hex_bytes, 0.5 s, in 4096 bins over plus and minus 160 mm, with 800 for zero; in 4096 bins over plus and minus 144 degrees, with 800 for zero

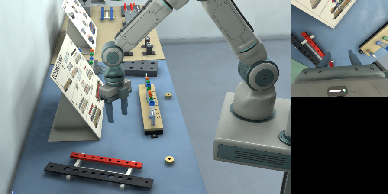R -105 720 1192, 3 100 -6, 64 2 77, 58. Base. Camera 844, -1 48 88, 100 1 0

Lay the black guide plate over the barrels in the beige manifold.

5D528994E7EA81B72F77F800800800
